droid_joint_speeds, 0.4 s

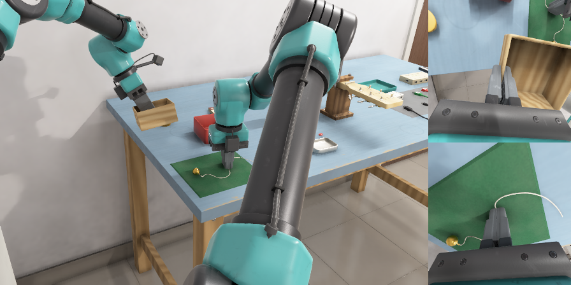R joints -3 58 78 152 -49 -2, 695 -99 814, 0 -1 -100, 41 -91 1, 0. L joints -5 53 69 12 55 120, 756 143 918, 4 -50 -87, -85 -47 23, 2. Camera -230 -230 1365, 87 16 -47, 19 -98 3

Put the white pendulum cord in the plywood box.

[-0.05, -0.08, 0.06, 0.04, -0.01, 0.02, 1.00, 0.00, 0.00, 0.00, 0.00, 0.00, 0.00, 1.00]
